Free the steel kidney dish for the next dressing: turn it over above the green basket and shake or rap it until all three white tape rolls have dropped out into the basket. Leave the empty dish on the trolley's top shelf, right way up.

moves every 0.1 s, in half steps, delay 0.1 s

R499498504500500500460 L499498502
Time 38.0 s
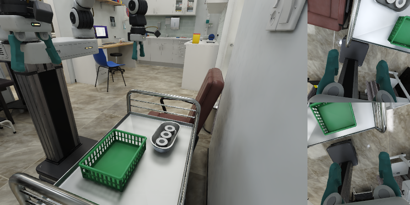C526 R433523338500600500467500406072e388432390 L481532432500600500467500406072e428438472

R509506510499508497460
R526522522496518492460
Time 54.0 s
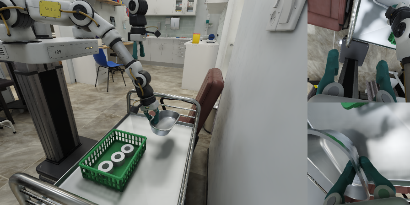C526 R502598392528595486413531539002e433492414 L481532432500600500467500406072e428438472

R499566504
R499544504
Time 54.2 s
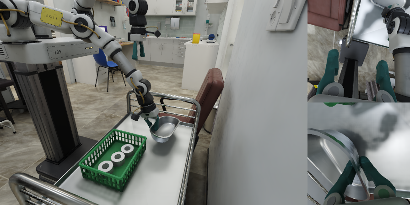C526 R502607392529595486414532539002e431502414 L482532432500600500467500406072e428438472

R499528504
R499516504
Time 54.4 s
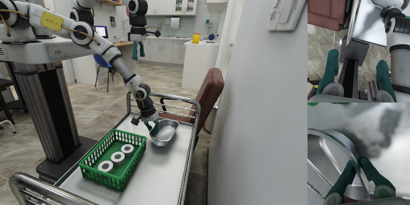C526 R502611393529595486414532539002e430509413 L481532432500600500467500406072e428438472

R497510501500500500510
R497504501
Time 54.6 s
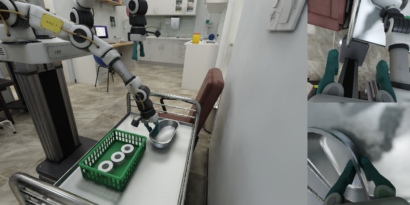C526 R502612393530595486414533539002e429511413 L481532432500600500467500406072e428438472

hold
R497498501
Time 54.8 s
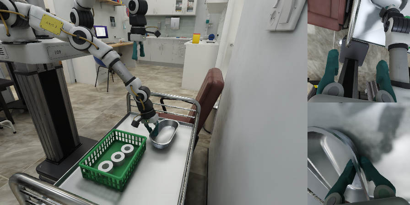C526 R502613393529595487414532539002e429513413 L481532432500600500467500406072e428438472

hold
hold
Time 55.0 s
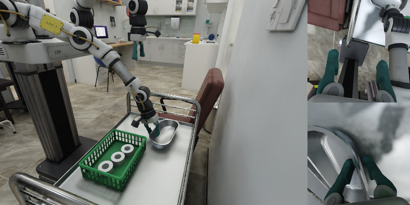C526 R502613393529595486414532539016e429513413 L481532432500600500467500406072e428438472

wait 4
R496498499
hold
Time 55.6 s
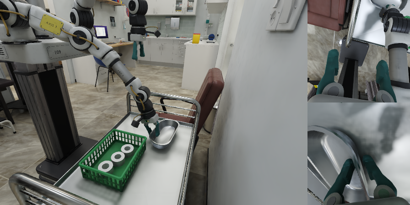C526 R502613393529595486414532539016e429513413 L481532432500600500467500406072e428438472

hold
hold
R496482501
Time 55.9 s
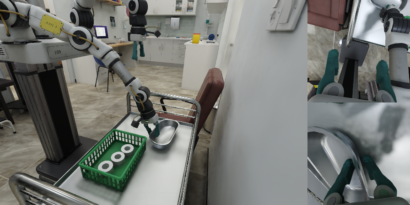C526 R502613393529595486414532539016e429513413 L481532432500600500467500406072e428438472

R495466502
R492444505
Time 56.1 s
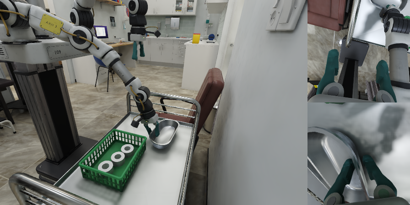C526 R502612392529595486414532539016e429511413 L481532432500600500467500406072e428438472

R487426506
R483404505
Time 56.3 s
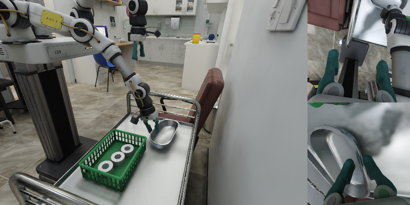C526 R502607393530595486414533539016e431503414 L481532432500600500467500406072e428438472

R477392504500500500534
R466392507
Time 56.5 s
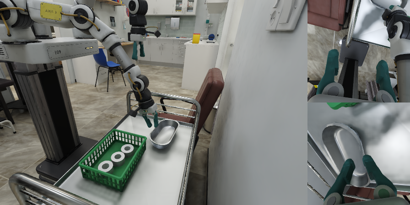C526 R500598393530594486414533539016e433492416 L482532432500600500467500406072e428438472

R454400509
R454420509
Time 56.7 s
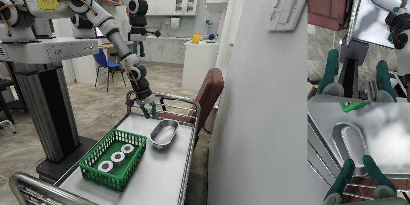C526 R497587394531594486414534539016e432478417 L481532432500600500467500406072e428438472

R461444507
R477470504
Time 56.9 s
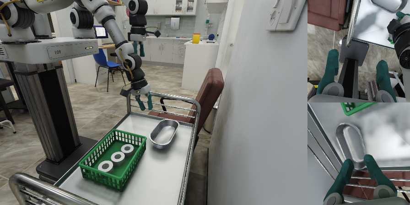C526 R492578395531594486414534539030e429468417 L481532432500600500467500406072e428438472

R491490501
hold
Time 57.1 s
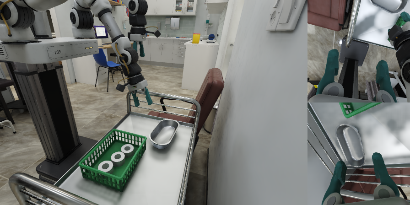C526 R490574395531594486414533539050e427464418 L481532432500600500467500406072e428438472

hold
hold
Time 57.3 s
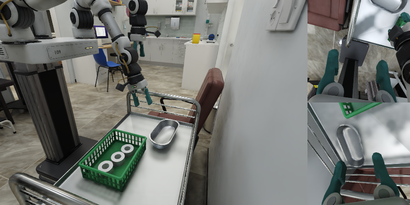C526 R490574395530594486414533539050e427464418 L482532432500600500467500406072e428438472

hold
hold
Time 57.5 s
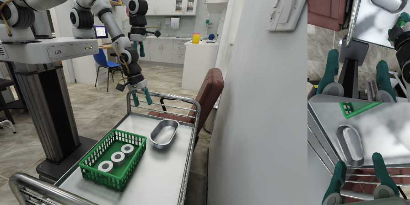C526 R489574395530594486414533539050e427464418 L481532432500600500467500406072e428438472

hold
hold
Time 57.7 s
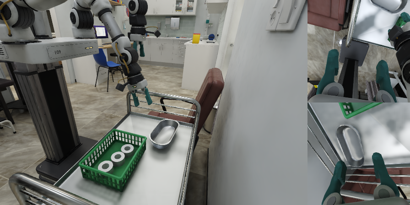C526 R489574395530594486414533539050e427464418 L481532432500600500467500406072e428438472

hold
hold
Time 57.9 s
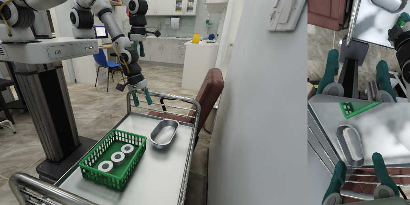C526 R489574395530594486414533539050e427464418 L481532432500600500467500406072e428438472

hold
hold
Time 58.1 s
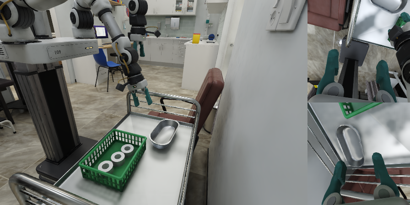C526 R489574395530594486414533539050e427464418 L481532432500600500467500406072e428438472

done
